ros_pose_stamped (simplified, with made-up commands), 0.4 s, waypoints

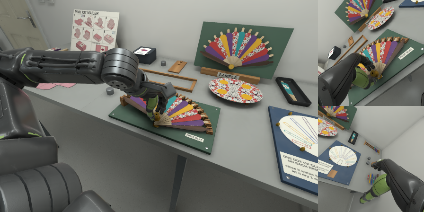R 439 -385 1163, 0 0 -100, 100 0 0, 96, tips 15 -12 123, 21 106 124, 4 106 125, -13 107 122, -28 104 102. L 369 259 930, 0 1 -100, -100 -6 0, 25, tips 15 -27 124, 24 -67 125, 7 -67 125, -10 -40 66, -22 -39 59. Base. Head 35 40. Camera 89 49 1252, 63 44 -64, 58 -82 0
right_pose: {position: {x: 0.4393, y: -0.3852, z: 1.1629}, orientation: {x: -0.707, y: -0.707, z: 0.000, w: 0.001}}
right_gripper: {position: 0.0960}
right_thumb: {thumb_x: 0.0149, thumb_y: -0.0120, thumb_z: 0.1231}
right_index: {index_x: 0.0211, index_y: 0.1056, index_z: 0.1242}
right_middle: {middle_x: 0.0040, middle_y: 0.1063, middle_z: 0.1253}
right_ring: {ring_x: -0.0125, ring_y: 0.1067, ring_z: 0.1216}
right_little: {little_x: -0.0281, little_y: 0.1044, little_z: 0.1022}
left_pose: {position: {x: 0.3687, y: 0.2586, z: 0.9302}, orientation: {x: -0.727, y: 0.687, z: 0.002, w: 0.002}}
left_gripper: {position: 0.0251}
left_thumb: {thumb_x: 0.0154, thumb_y: -0.0268, thumb_z: 0.1240}
left_index: {index_x: 0.0241, index_y: -0.0667, index_z: 0.1253}
left_middle: {middle_x: 0.0066, middle_y: -0.0672, middle_z: 0.1249}
left_ring: {ring_x: -0.0102, ring_y: -0.0402, ring_z: 0.0660}
left_little: {little_x: -0.0217, little_y: -0.0389, little_z: 0.0592}
base: {forward: 0.0000, left: 0.0000, turn_left: 0.000}
head: {pan: 0.616, tilt: 0.693}

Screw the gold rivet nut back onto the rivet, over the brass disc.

right_pose: {position: {x: 0.4400, y: -0.3856, z: 1.1625}, orientation: {x: -0.707, y: -0.707, z: 0.000, w: 0.002}}
left_pose: {position: {x: 0.3696, y: 0.2584, z: 0.9299}, orientation: {x: -0.947, y: 0.321, z: 0.004, w: 0.000}}
left_gripper: {position: 0.0247}
left_thumb: {thumb_x: 0.0155, thumb_y: -0.0270, thumb_z: 0.1240}
left_middle: {middle_x: 0.0062, middle_y: -0.0669, middle_z: 0.1249}
left_ring: {ring_x: -0.0102, ring_y: -0.0401, ring_z: 0.0655}
left_little: {little_x: -0.0211, little_y: -0.0390, little_z: 0.0590}
base: {forward: 0.0001, left: 0.0000, turn_left: 0.000}
